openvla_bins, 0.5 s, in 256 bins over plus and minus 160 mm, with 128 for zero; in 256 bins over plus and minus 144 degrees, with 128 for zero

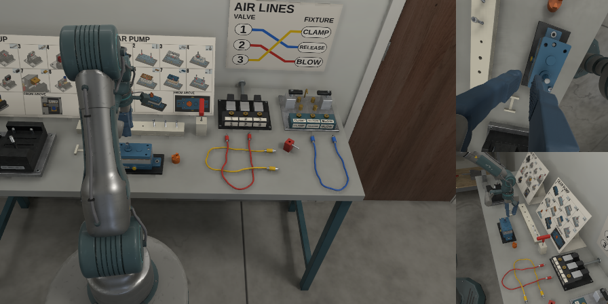R -338 -67 1322, -7 69 72, 2 72 -69, 19. Camera 1928, 6 -68 -73

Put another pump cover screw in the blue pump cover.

163 72 184 129 128 128 55
